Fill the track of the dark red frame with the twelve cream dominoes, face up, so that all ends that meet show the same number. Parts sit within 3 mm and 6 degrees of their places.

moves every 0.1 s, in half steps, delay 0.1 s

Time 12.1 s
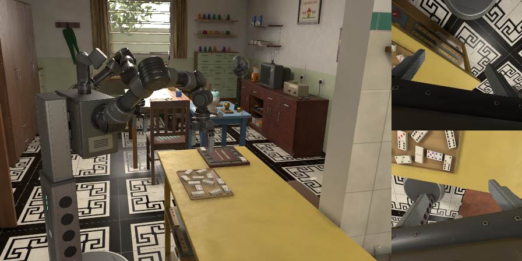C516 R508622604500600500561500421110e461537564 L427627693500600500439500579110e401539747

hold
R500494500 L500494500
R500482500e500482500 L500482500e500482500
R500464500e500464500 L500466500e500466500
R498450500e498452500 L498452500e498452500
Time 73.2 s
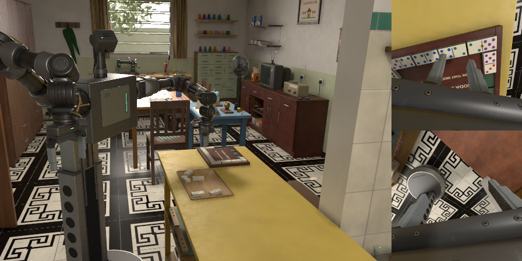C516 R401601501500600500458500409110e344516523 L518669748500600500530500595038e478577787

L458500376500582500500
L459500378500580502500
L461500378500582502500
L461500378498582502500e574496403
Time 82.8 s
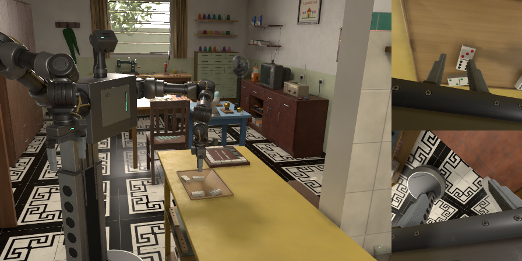C516 R401601501500600500458500409110e344516523 L507672661500600500512501401038e515578715

L497504492
hold
hold
hold
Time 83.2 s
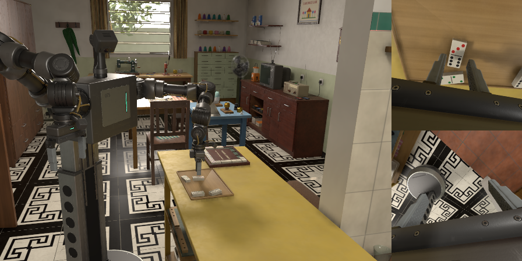C516 R401601501500600500459500409110e344517523 L506674657500600500511500401038e515579711

hold
L500516502
L500532502
L500536502
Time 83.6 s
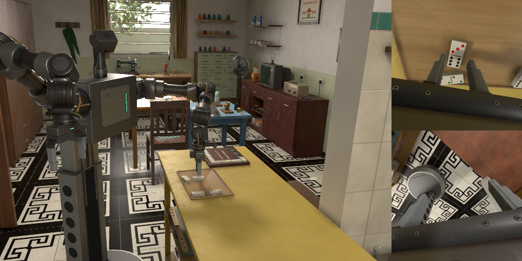C516 R401601501500600500458500409110e344516523 L506675657500600500511500401038e515579711

L500526502
L500516500
L500510500
hold
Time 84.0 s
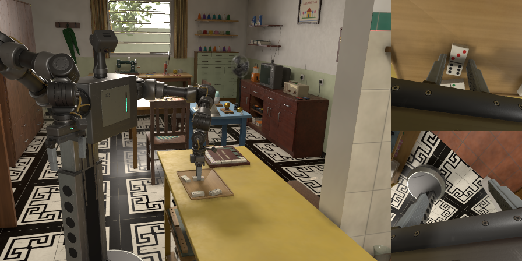C516 R401601501500600500458500409110e344517523 L506681657500600500511500401038e515584711

hold
L500498500500500500462
hold
hold
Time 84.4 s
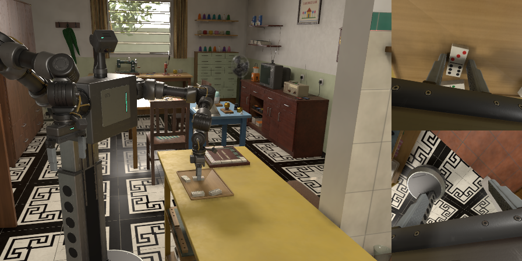C516 R401601501500600500458500409110e344517523 L506681657500600500511500401036e515584710

L498500500
hold
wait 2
L500482502
L502462504500498500500
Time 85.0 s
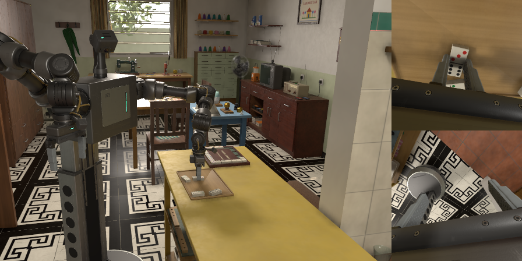C516 R401601501500600500458500409110e344517523 L506681657500600500511500401026e515584710

L508452519500486500500
L516454540500470500500
L528460573500444500500
L539470600500424500500
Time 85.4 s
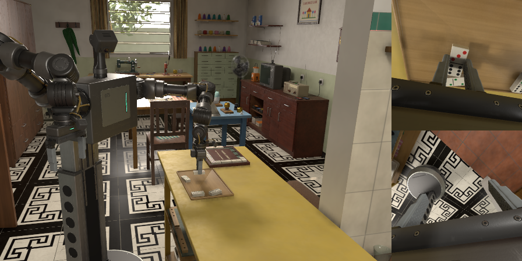C516 R401601501500600500458500409110e344517523 L508673661500600500521500402026e515579716

L547484618500410500500e481486617
L549494621500408500500
L550498623500406500500
L547500622500406500500
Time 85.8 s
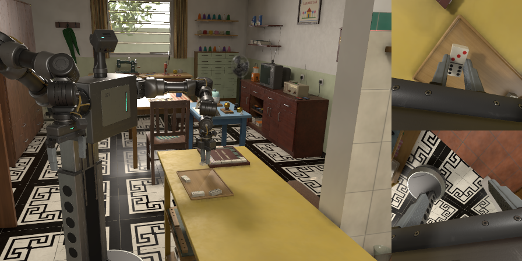C516 R401601501500600500458500409110e344516523 L517669683500600500572500431026e512576739

L549500619500406500500
L550500623502404502500
L550500623502406500500e459498571
L549500621500406500500e463494562
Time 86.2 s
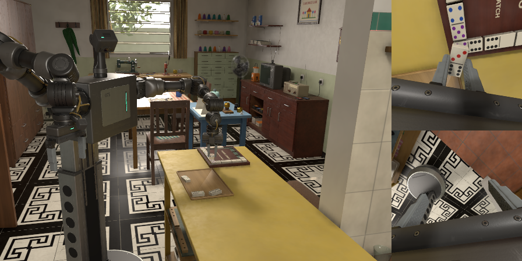C516 R401601501500600500458500409110e344516523 L527669708500600500600500492026e503577759

L549500621500406500500
L548500624500406500500
L549500621502406498500
L550500623502406500500
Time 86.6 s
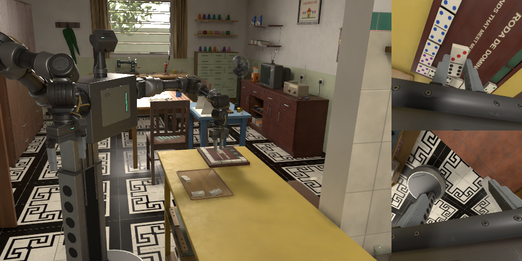C516 R401601501500600500458500409110e344516523 L537669733499600499583501555026e496577770

L550500623502404500500
L549502621502406500500
L549510617502410500500
L546518610500414498500
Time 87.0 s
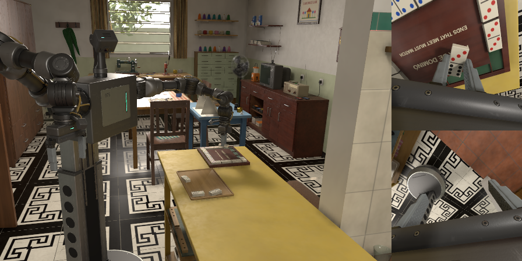C516 R401601501500600500458500409110e344516523 L548669758499600500530501595026e493579773

L535522585502432498500
L526522555502456500500
L515514527502478500500
hold
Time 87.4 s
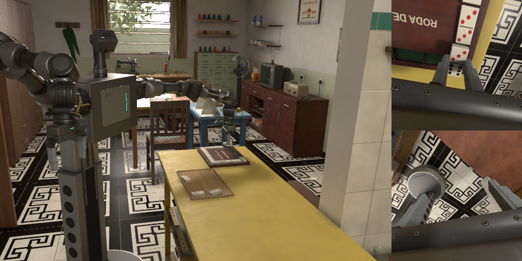C516 R401601501500600500458500409110e344516523 L555673777500600499481501598026e499584765

hold
hold
L498510500
L498522500
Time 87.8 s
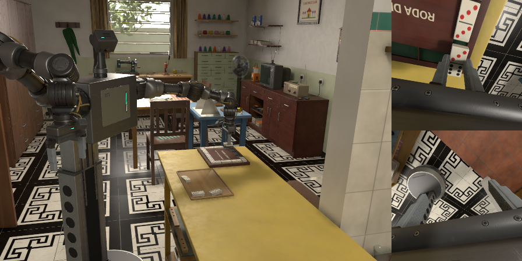C516 R401601501500600500458500409110e344516523 L556673778500600500478500597026e500585764

L500526500
L500520498
L500514498
L500508500
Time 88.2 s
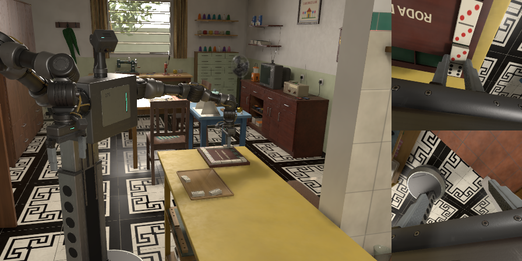C516 R401601501500600500458500409110e344516523 L556678778500600500478500598026e500587763

L500506500
hold
hold
hold
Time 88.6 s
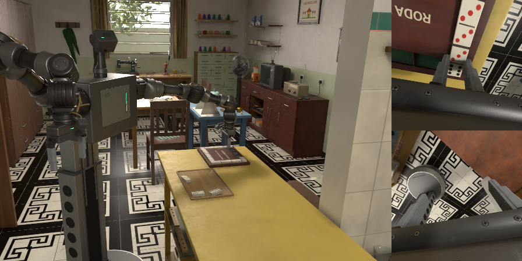C516 R401601501500600500458500409110e344516523 L556679778500600500478500598026e500588762

L500500500500500500512
hold
hold
hold
L498488500e497486510
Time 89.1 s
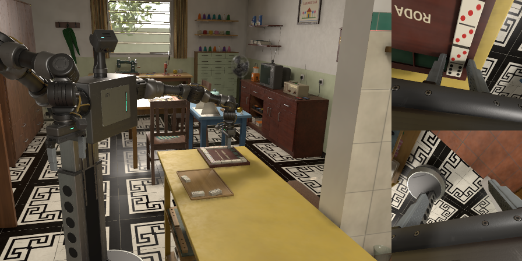C516 R401601501500600500458500409110e344516523 L556679778500600500478500598038e500589762

L498470500e494474517
L497456490500506500500e488466523
L495454470500514500500
L489462439500530500500
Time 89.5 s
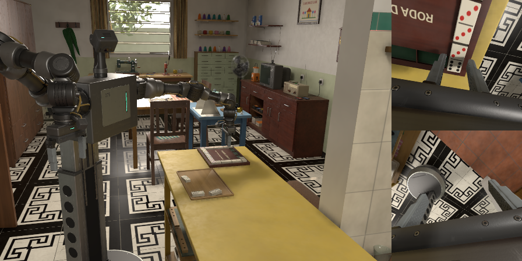C516 R401601501500600500458500409110e344516523 L555674777500600500479500598038e499584765

L483474403500546500500
L477486382500558500500
L478494370498564500500
L475500366500566502500e518488476
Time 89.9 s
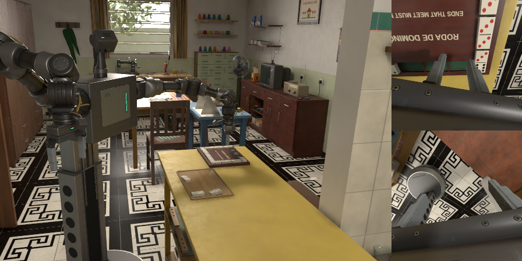C516 R401601501500600500458500409110e344516523 L552669760501600500509500600038e496579770

L475502364500566502500
L475500364498566500500
L475500366498566500500e531494450
L475500366500566500500e541484435
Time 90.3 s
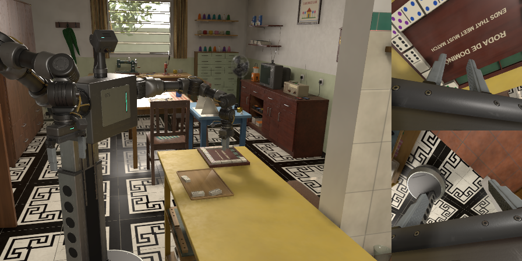C516 R401601501500600500458500409110e344516523 L547669732500600500553499585038e500578764

L475498366500566502500e542482421
L475498366500566502500
L477500366498566500500
L476502368498564500500
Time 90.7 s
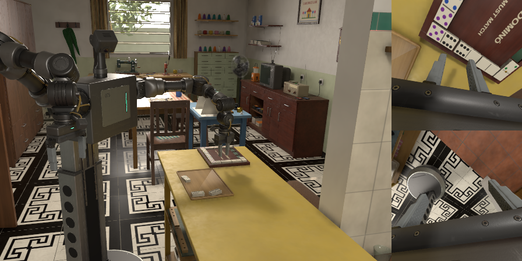C516 R401601501500600500458500409110e344516523 L542668705500600501586500551038e508575748

L476500368500564500500
L475500366500566500500e526494389
L477500364500566500500e521490381
L477498366500566500500
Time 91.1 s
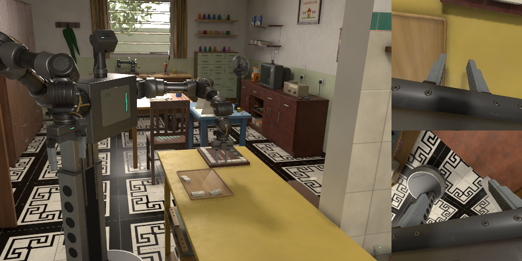C516 R401601501500600500458500409110e344516523 L537669677500600500600500507038e514575728

L475498366500566500500
L475500366500566500500
L476502368498564500500
L476508370498564500500e476502374
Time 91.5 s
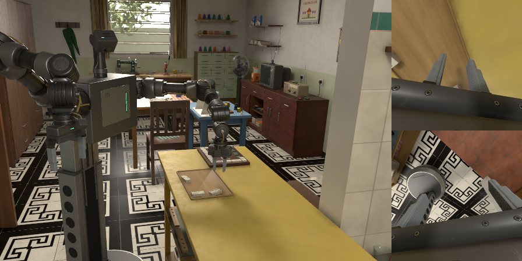C516 R401601501500600500458500409110e344516523 L531668649500600501592500460038e515574702

L476518374500562500500e466508369
L480522390500554500500e461520384
L485524419500540498500e467524415
L493516454498522498500e481510452
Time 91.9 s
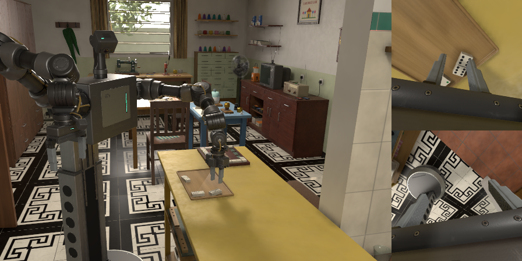C516 R401601501500600500458500409110e344517523 L526672624499600501567501425038e508577676

L496510482498510500500e492506479
hold
hold
hold
